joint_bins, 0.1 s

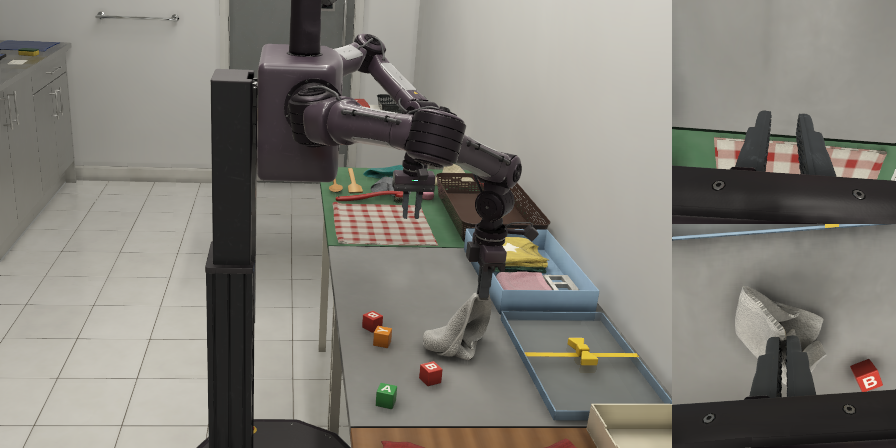R joints 99 50 -120 103 -66 1 -39, 458 -247 949, 0 1 -100, 2 -100 -1, 4. L joints 101 59 -124 121 -66 -8 59, 370 248 941, 0 0 -100, -100 0 0, 22. Torso joints 825. Base. Camera 14 -1778 1705, 7 93 -37, 100 -6 4

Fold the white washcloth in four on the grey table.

131 128 133 133 121 130 144 13 128 128 128 128 128 128 128 50 128 128 128 128
